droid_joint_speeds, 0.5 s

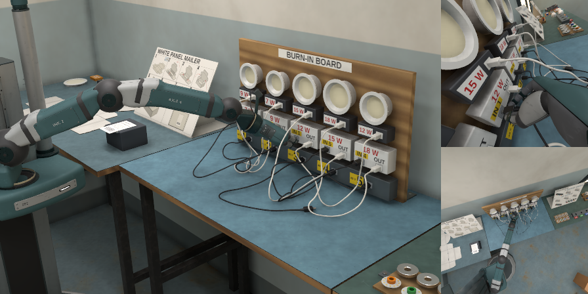R joints -50 60 47 19 86, 585 679 111, -6 86 -51, 94 -11 -31, 3, tips 14 34 125, 19 58 126, 7 45 62. Torso joints 473. Base. Camera 1656 -695 802, -66 65 -38, 72 70 -5

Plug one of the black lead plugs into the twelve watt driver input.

[-0.01, 0.01, -0.01, 0.00, 0.00, 1.00, 0.007, 0.025, -0.014, 0.007, -0.025, -0.016, 0.000, 0.000, 0.000, 0.000, 0.000, 0.000, 0.000]
